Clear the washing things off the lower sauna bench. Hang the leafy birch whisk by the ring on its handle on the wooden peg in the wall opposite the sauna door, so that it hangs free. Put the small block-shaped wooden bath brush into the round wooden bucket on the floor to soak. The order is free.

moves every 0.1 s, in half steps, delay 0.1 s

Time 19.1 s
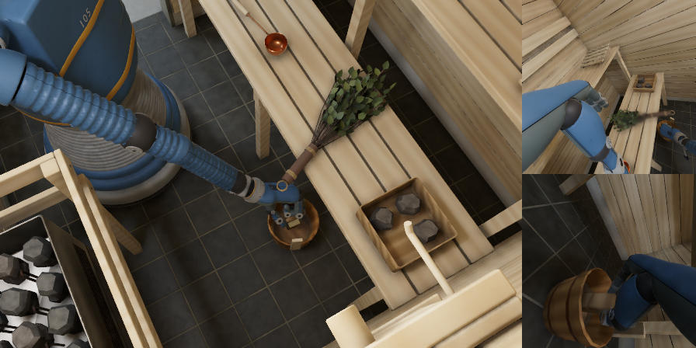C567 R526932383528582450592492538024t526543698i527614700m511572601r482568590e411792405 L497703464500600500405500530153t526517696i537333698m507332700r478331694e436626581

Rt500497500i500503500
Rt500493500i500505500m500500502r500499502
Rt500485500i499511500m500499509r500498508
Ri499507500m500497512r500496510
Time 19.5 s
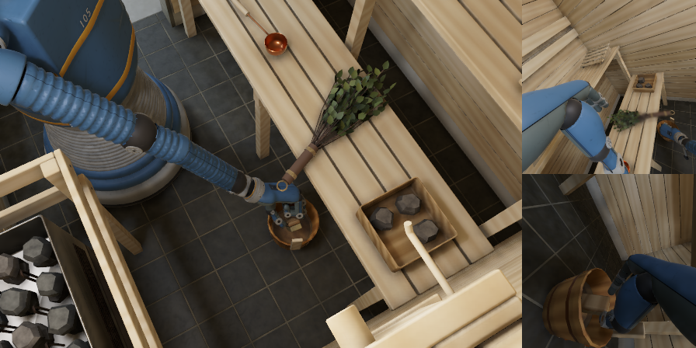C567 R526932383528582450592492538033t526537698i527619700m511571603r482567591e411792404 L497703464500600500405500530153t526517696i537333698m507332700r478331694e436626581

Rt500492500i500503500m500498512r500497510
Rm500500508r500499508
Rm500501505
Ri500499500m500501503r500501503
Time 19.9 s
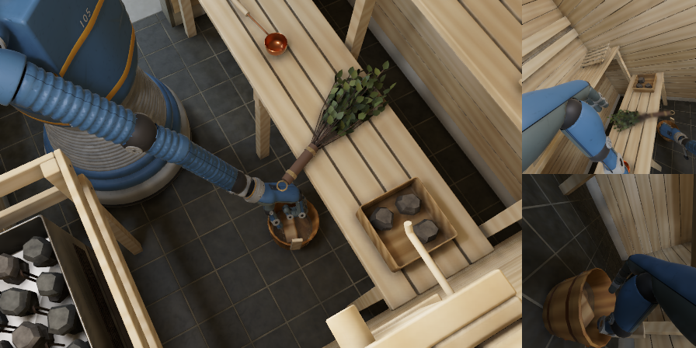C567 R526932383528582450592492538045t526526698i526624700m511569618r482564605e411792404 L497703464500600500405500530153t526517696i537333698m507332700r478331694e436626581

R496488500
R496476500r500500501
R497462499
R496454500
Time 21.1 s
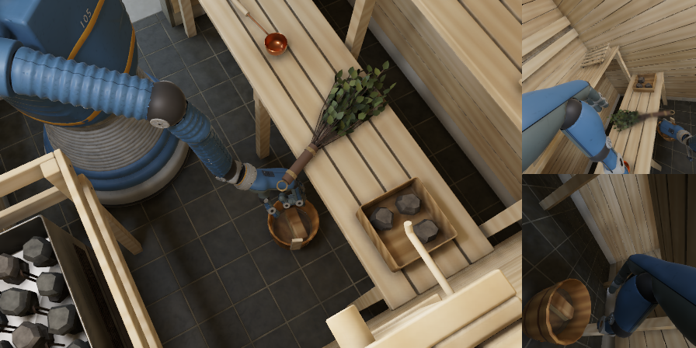C567 R521899386532582453592484535045t526526698i526624700m511570619r482565606e438747401 L497703464500600500405500530153t526517696i537333698m507332700r478331694e436627581

R426404526510516484500
R421408529511516481500
R419412530511518481500
R419410530513518481500
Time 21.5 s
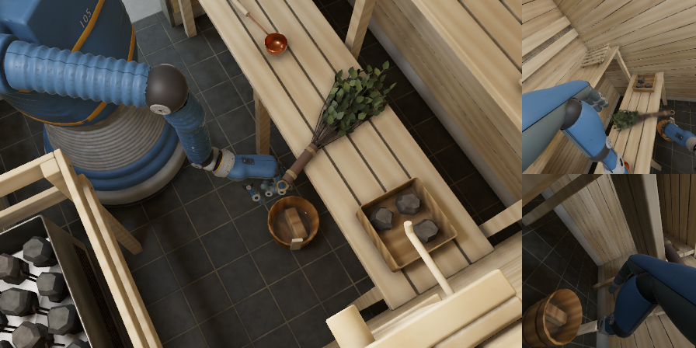C567 R506879392539581457592468524045t526526698i526624700m511570619r482565606e442727400 L497703464500600500405500530153t526517696i537333698m507332700r478331694e436627581

R422408531513518481500e502460490
R430402529513520481500
R440396528515522480500
R456388523517526481500
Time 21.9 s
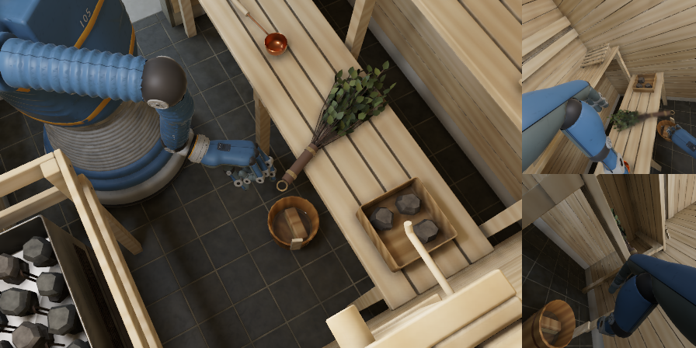C567 R494863398545580460589456511045t526526698i526624700m511570619r482565606e442720399 L497703464500600500405500530153t526517696i537333698m507332700r478331694e436627581

R471384518518528482500
R496378511517530485500
R518378505519530489500
R542382495521532492500
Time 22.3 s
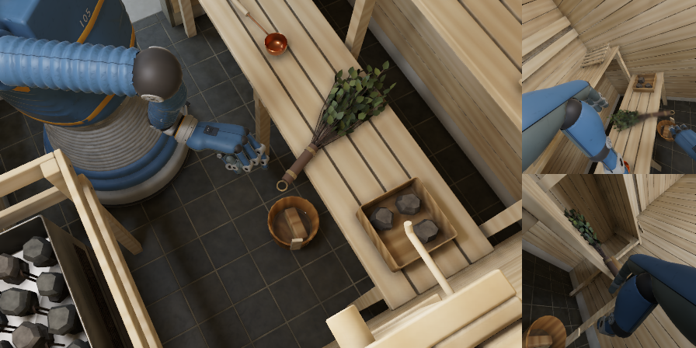C567 R491839401546580462583446487045t526526698i526624700m511570619r482565606e441703394 L497703464500600500405500530153t526517696i537333698m507332700r478331694e436627581

R559388489520530495500e478396473
R575392484519530498500
R582396481521528501500
R587400478522528505500
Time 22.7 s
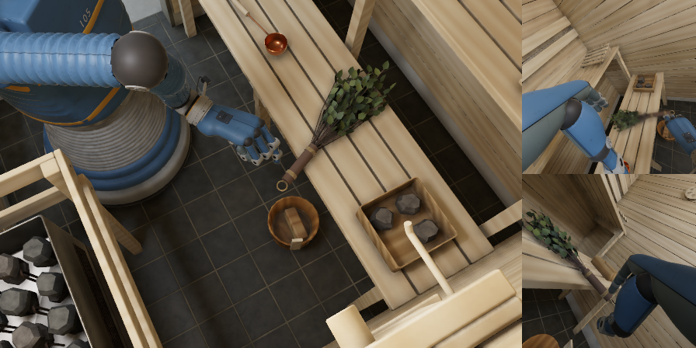C567 R503820399539584464577448463045t526526698i526624700m511570619r482565606e436684389 L497703464500600500405500530153t526517696i537333698m507332700r478331694e436626581

R588404476526526508500
R586412477528522513500
R579424476530518517500
R567444477531510523500
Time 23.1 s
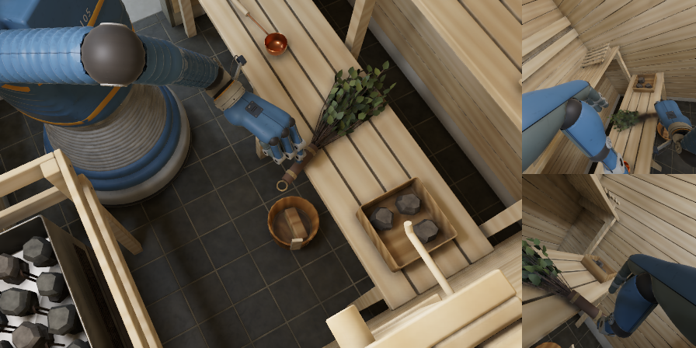C567 R517807396528592472574461445045t526526698i526624700m511570619r482565606e431673382 L497703464500600500405500530153t526517696i537333698m507332700r478331694e436626581

R552466480532506525500e473492440
R545490487532500525500
R543512497529500524500
R542542518523498520500
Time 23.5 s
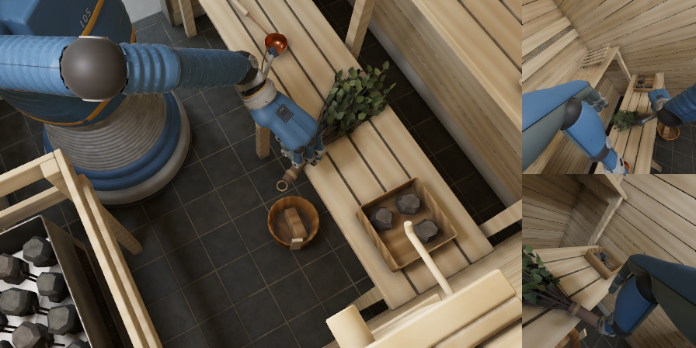C567 R527803394506599492576490436045t526526698i526624700m511570619r482565606e425670371 L497703464500600500405500530153t526517696i537333698m507332700r478331694e436626582

R539568539517498512500
R526572545509498505500
R514558538
R503532521
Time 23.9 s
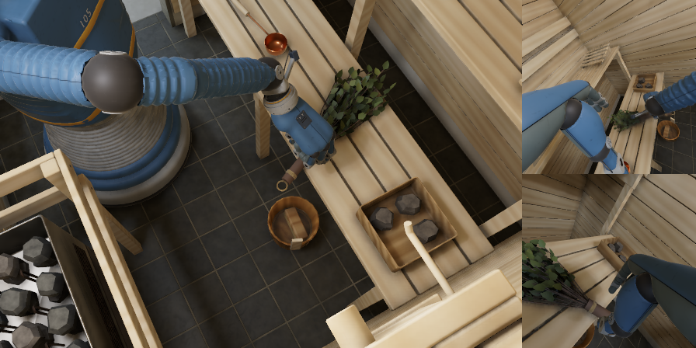C567 R533814402498600501577502436045t526526698i526624700m511570619r482565606e431681374 L497703464500600500405500530153t526517696i537333698m507332700r478331694e435626581

R497514508
hold
hold
hold
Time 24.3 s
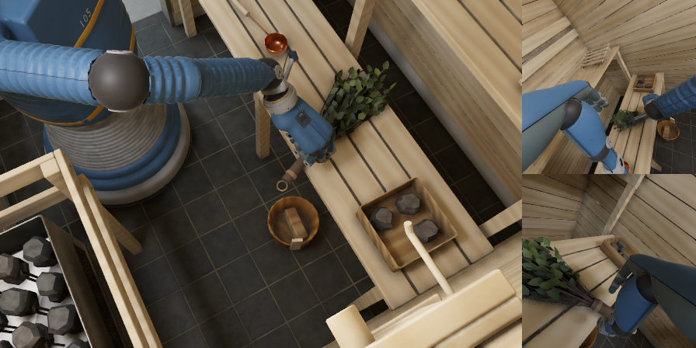C567 R533816403500600500577500436045t526526698i526624700m511570619r482565606e432682375 L497703464500600500405500530153t526517696i537333698m507332700r478331694e435626582

hold
hold
hold
R496498497
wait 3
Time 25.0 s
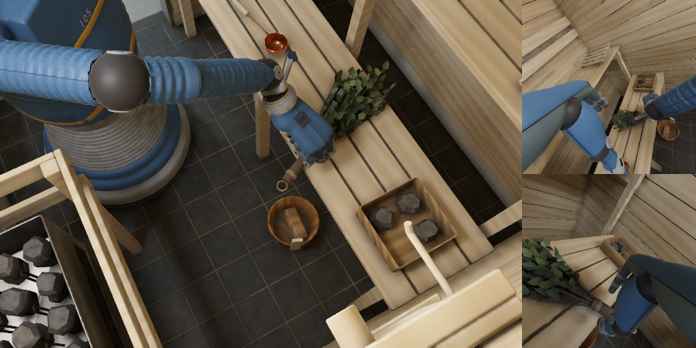C567 R533817403500600500577500436045t526526698i526624700m511570619r482565606e432682375 L497703464500600500405500530153t526517696i537333698m507332700r478331694e435626581

R498510501t500506500i500496500
R498524501t500507500i500495500
R497536499t500507500i500495500
R497536499t500506500i500495500
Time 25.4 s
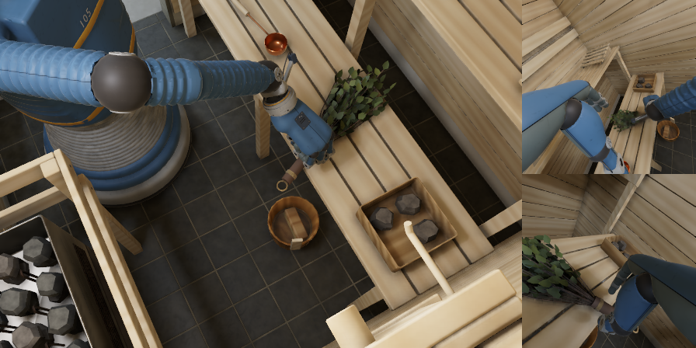C567 R533821403500600500577500436037t526532698i527619700m511570619r482565606e433685376 L497703464500600500405500530153t526517696i537333698m507332700r478331694e435626581

R497532499t500505500i500495500
R497528499t500506500i500495500
R499518498t500506500i500495500
Rt500505500i500495500
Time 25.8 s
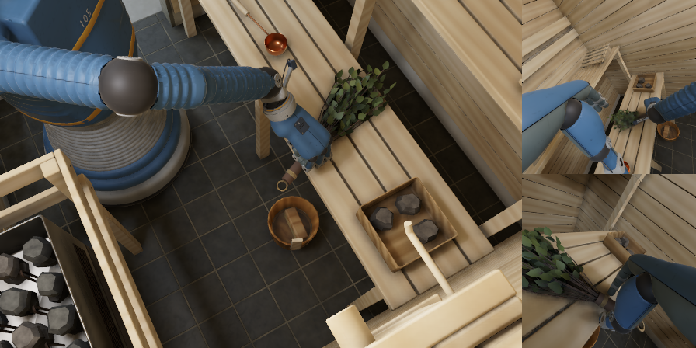C567 R533827403500600500577500436027t526539698i527614700m511570619r482565606e434689377 L497703464500600500405500530153t526517696i537333698m507332700r478331694e435626581

Rt500504500i500495500
Rt500504500i501495500
Ri501495500
Rt500504500i500495500
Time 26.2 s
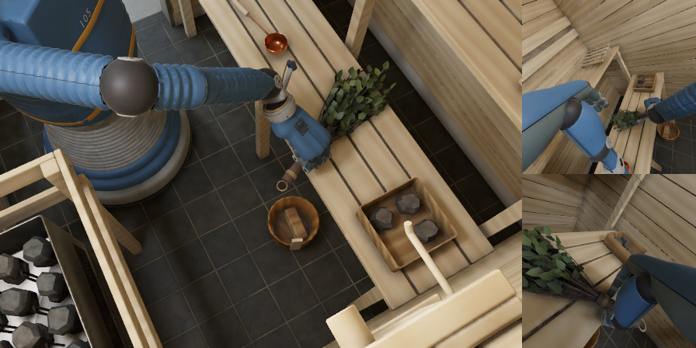C567 R533827403500600500577500436019t526544698i528609700m511570619r482565606e434689377 L497703464500600500405500530153t526517696i537333698m507332700r478331694e435626581

Rt500504500i500495500
Rt500504500i500495500
Rt500504500i501495500
Rt500499500i500499500
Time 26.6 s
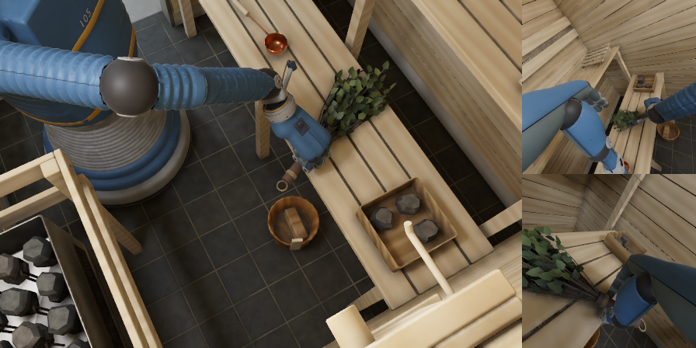C567 R533827403500600500577500436013t527548698i528603700m511570619r482565606e434689377 L497703464500600500405500530153t526517696i537333698m507332700r478331694e435626581

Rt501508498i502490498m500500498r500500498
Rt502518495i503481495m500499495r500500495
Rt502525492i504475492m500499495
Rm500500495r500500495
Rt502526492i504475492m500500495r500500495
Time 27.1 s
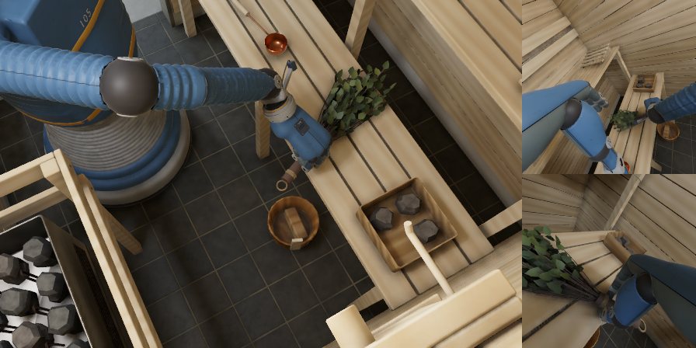C567 R533827403500600500577500436010t527549698i529601700m511569614r482565602e434689377 L497703464500600500405500530153t526517696i537333698m507332700r478331694e435626581

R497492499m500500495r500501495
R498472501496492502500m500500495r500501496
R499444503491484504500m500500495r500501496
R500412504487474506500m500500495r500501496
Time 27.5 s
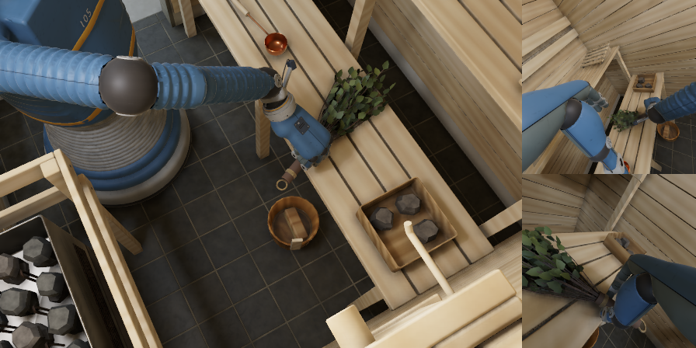C567 R533823403499600498580499440010t528550698i529601700m511570607r482566595e433686377 L497703464500600500405500530153t526517696i537333698m507332700r478331694e435626581

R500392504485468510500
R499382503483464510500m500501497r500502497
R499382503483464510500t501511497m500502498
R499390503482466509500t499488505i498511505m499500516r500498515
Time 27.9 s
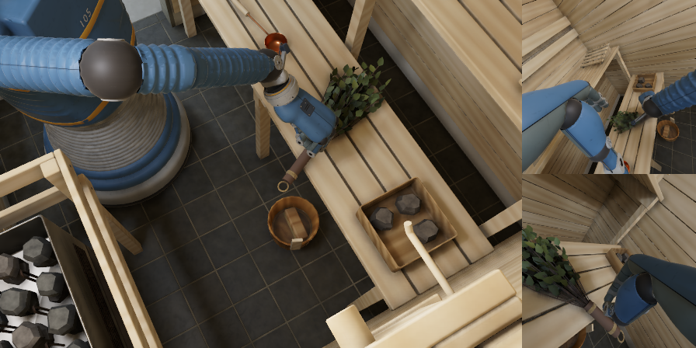C567 R533805403496599488590498456000t528565693i532585696m511570603r482568591e430675377 L497703464500600500405500530153t526517696i537333698m507332700r478331694e435626581

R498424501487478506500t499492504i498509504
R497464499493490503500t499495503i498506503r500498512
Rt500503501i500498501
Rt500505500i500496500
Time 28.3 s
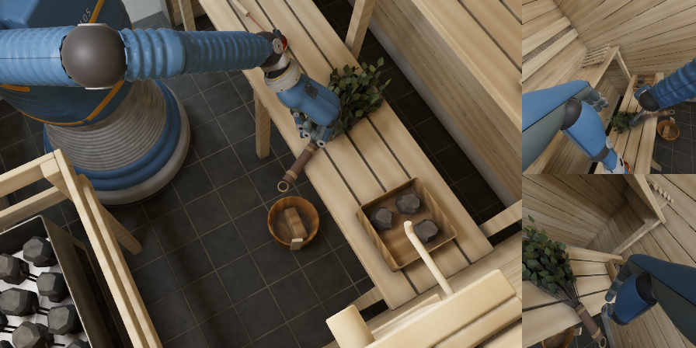C567 R533793403495598480595498468000t527558698i529594700m510570619r482565606e426666377 L497703464500600500405500530153t526517696i537333698m507332700r478331694e436626581

R497496499t500505500i501495500
Rt500495500i500503500
R497502499502502499500t499485500i498512500
R497514499504506498500t500478500i497521500
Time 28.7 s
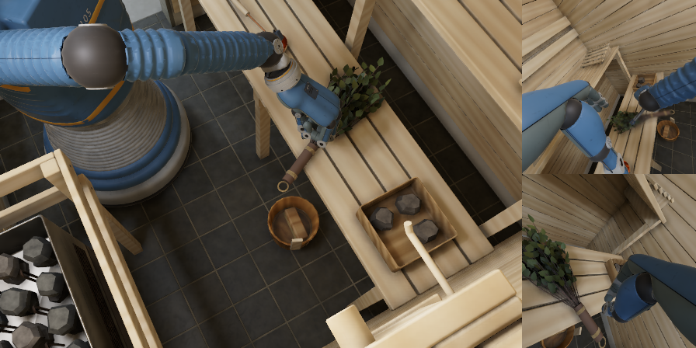C567 R533793403495598480595498468000t527559698i530592700m510570619r482564606e426666377 L497703464500600500405500530153t526517696i537333698m507332700r478331694e436626581

R496522497505508497500t500475500i497524500
R496524497507510497500
R496522497507510497500
R497522499507510497500
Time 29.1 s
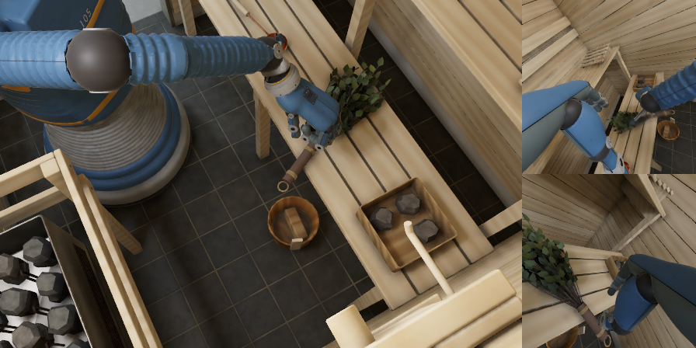C567 R533798403495599484593498462035t526533698i527617700m510570619r482564606e427668377 L497703464500600500405500530153t526517696i537333698m507332700r478331694e436626581

R497524499505510497500
R496524497505510497500
R496524497505508497500
R496522497506508495500
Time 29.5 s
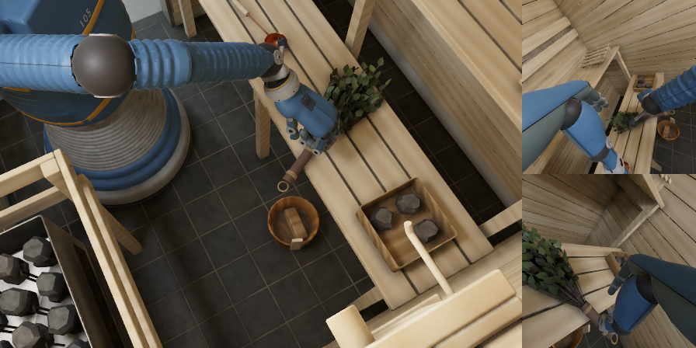C567 R533803403496599488590499456037t526531698i527618700m510570619r482564606e428672376 L497703464500600500405500530153t526517696i537333698m507332700r478331694e435626581

R496524497506510495500
R496524497505510497500
R497524499505510497500
R497522499505510497500
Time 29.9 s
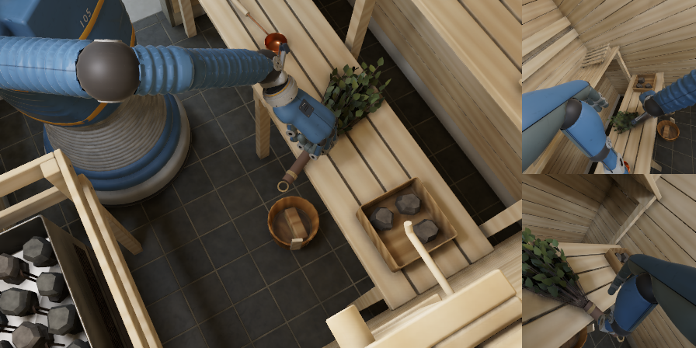C567 R533808403497600492587499450037t526531698i527618700m510570619r482564606e429675376 L497703464500600500405500530153t526517696i537333698m507332700r478331694e435626582

R496524497507510497500
R496524497507508497500
R496524497507508497500
R497522499505510497500
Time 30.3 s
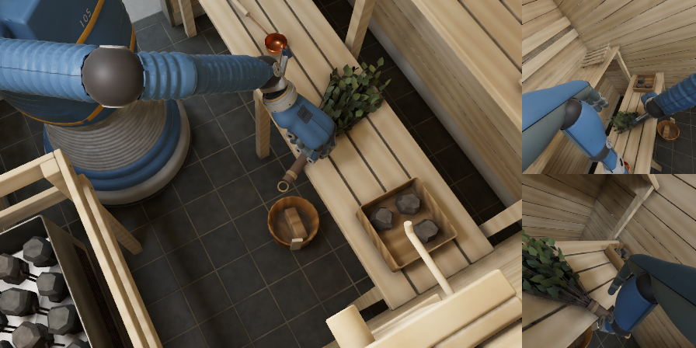C567 R533813403499600497584500445037t526531698i527618700m510570619r482564606e430678375 L497703464500600500405500530153t526517696i537333698m507332700r478331694e435626582

R496522497505510497500
R495520498505508497500
R495512498
R497504499
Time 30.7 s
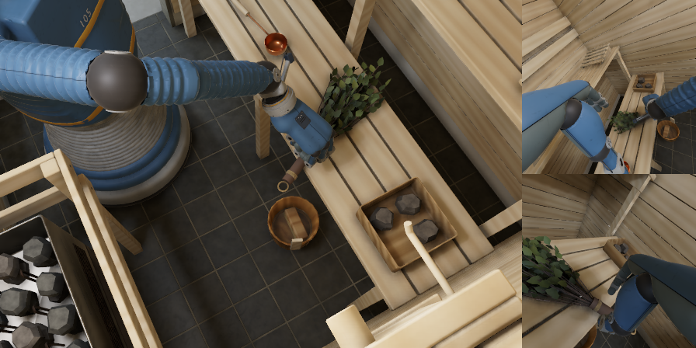C567 R532817403500600500581500441037t526531698i527618700m510570619r482564606e431681374 L497703464500600500405500530153t526517696i537333698m507332700r478331694e435626581

hold
hold
hold
R498510501t500506500i500493500
R498522501
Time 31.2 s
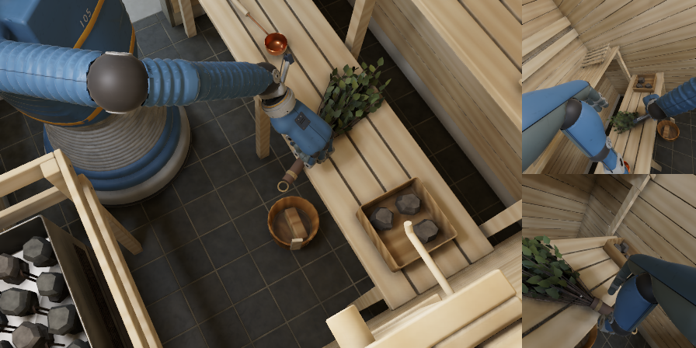C567 R532818403500600500581500441037t526531698i527618700m510570619r482564606e431682374 L497703464500600500405500530153t526517696i537333698m507332700r478331694e435626581

R496534502500502500500t500506500i500493500
R497534499t500505500i501493500
R498530501t500505500i501493500
R498526501t500504500i501493499
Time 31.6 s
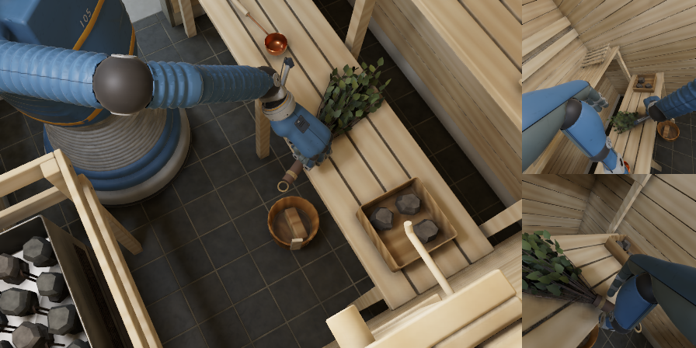C567 R532823403499600500580501440026t526538698i528610700m510570619r482564606e433685375 L497703464500600500405500530153t526517696i537333698m507332700r478331694e435626581

R496518502t500504500i500493499
Rt500504500i500494500
Rt500504500
Rt500504500i501495500
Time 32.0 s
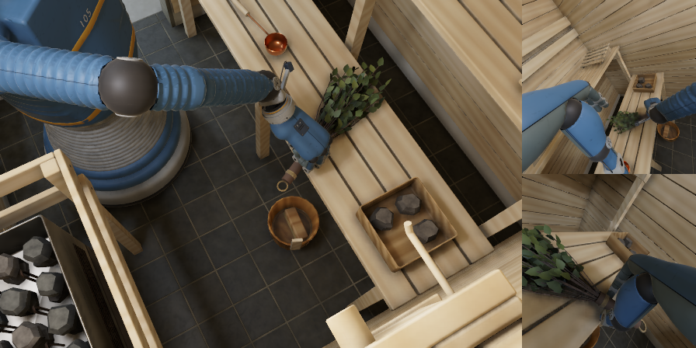C567 R532827403500600500580500440017t526543698i528602700m510570619r482564606e434688376 L497703464500600500405500530153t526517696i537333698m507332700r478331694e435626581

Rt500504500i501494500
Rt500504499i501495499
Rt501513497i502486496m500500496r500501496
Rt502522494i503478492m500499495r500500495
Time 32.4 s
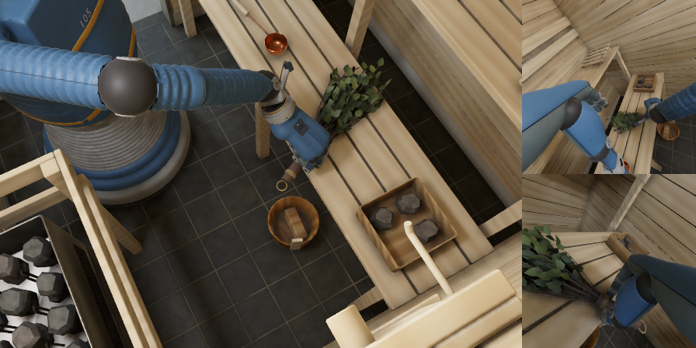C567 R532827403500600500580500440013t527546698i529599700m510570618r482565605e434688376 L497703464500600500405500530153t526517696i537333698m507332700r478331694e436626581

R497498499t502525493i504475491m500499495r500500495
Rt502526492i504474491m500500495r500500495
Rm500500495r500500495
R497494499m500500495r500501496
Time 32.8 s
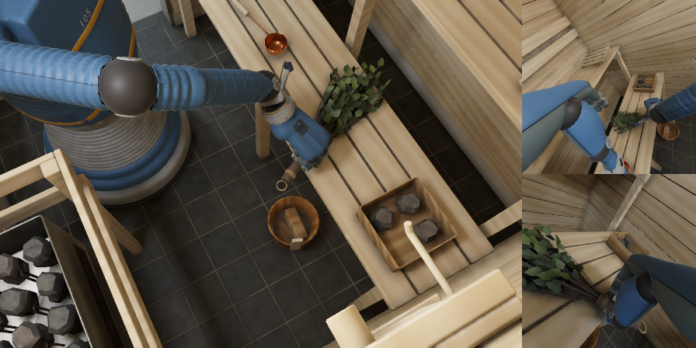C567 R532827403500600500580500440011t527547698i529598700m511570612r482565599e434688376 L497703464500600500405500530153t526517696i537333698m507332700r478331694e436626581

R498472501496494502500m500500495r500501496
R498444501491486504500t502525493m500500495r500501496
R501410502487478506500m500500495r500501496
R500390504484474508500m500501496r500501497
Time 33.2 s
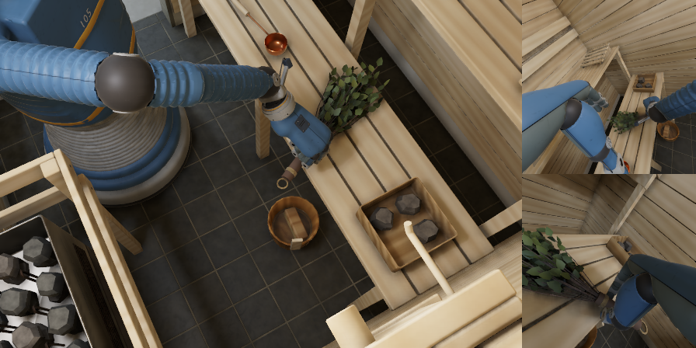C567 R532820403498600495584499446011t527547698i529598700m511570605r482566593e432682377 L497703464500600500405500530153t526517696i537333698m507332700r478331694e435626581

R500378504482470509500m500501497r500502498
R499376507483470510500m500502498r499502498
R500378504480468509500
R499382503479466508500
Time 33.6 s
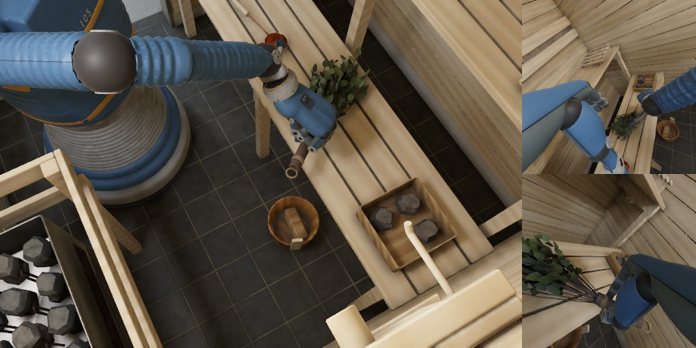C567 R532800403495599484592498461012t527547698i529598700m511572602r481568590e428671378 L497703464500600500405500530153t526517696i537333698m507332700r478331694e436626581

R496390502478464506500
R496398500480466505500
R496406500480466505500
R496410500479466503500
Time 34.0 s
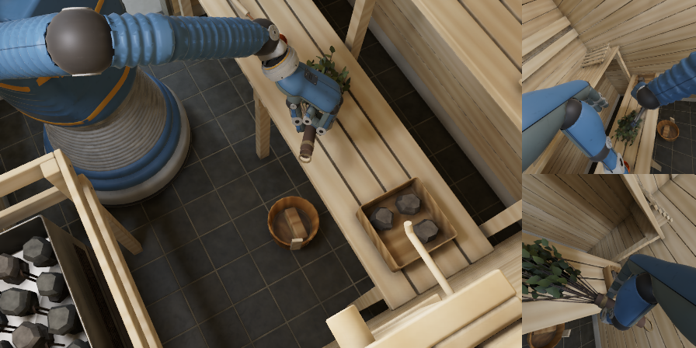C567 R532779402498595467599497485012t527547698i529598700m511572602r481569590e421656379 L497703464500600500405500530153t526517696i537333698m507332700r478331694e436626581

R495412498479466501500
R494412496479466501500e472468489
R495414494479466501500
R495412489477468502500
